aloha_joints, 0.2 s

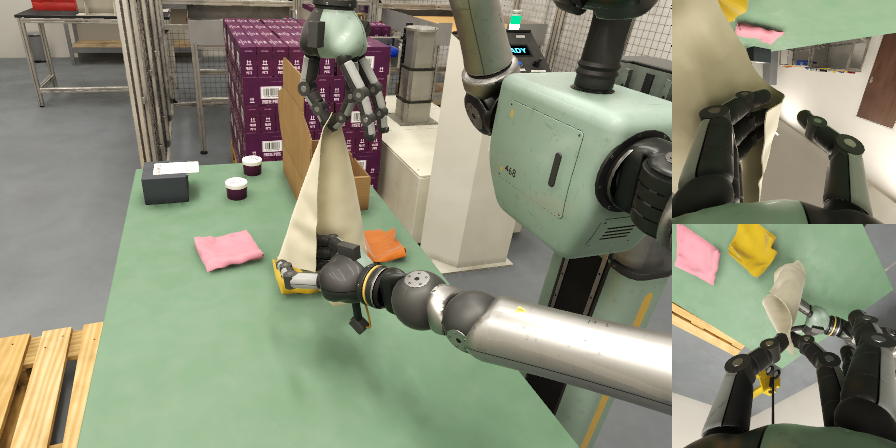R joints 153 -7 -131 69 -72 74 18, 520 13 381, 4 4 -100, -73 68 0, 0, tips 0 -3 144, 23 78 145, 0 9 149, -23 78 145. L joints 82 62 -101 123 3 -5 -12, 573 42 158, 53 -82 -19, 84 55 -1, 30, tips 0 25 145, 23 -23 147, 0 -23 147, -23 -23 147. Torso joints 653. Base. Camera 708 689 587, -26 -84 -48, -96 27 4
[1.428, 1.084, -1.761, 2.146, 0.060, -0.087, -0.210, 0.24, 0.000, 0.025, 0.145, 0.023, -0.023, 0.147, 0.000, -0.023, 0.147, -0.023, -0.023, 0.147, 2.673, -0.123, -2.290, 1.198, -1.259, 1.283, 0.310, 0.00, 0.000, -0.003, 0.144, 0.023, 0.078, 0.145, 0.000, 0.009, 0.149, -0.023, 0.078, 0.145, 0.653, 0.000, 0.000, 0.000]

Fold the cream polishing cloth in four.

[1.428, 1.084, -1.761, 2.147, 0.060, -0.088, -0.210, 0.23, 0.000, 0.023, 0.145, 0.023, -0.021, 0.147, 0.000, -0.021, 0.147, -0.023, -0.021, 0.147, 2.673, -0.123, -2.289, 1.198, -1.259, 1.283, 0.311, 0.00, 0.000, 0.023, 0.128, 0.023, 0.078, 0.146, 0.000, -0.036, 0.115, -0.023, 0.077, 0.145, 0.653, 0.000, 0.000, 0.000]
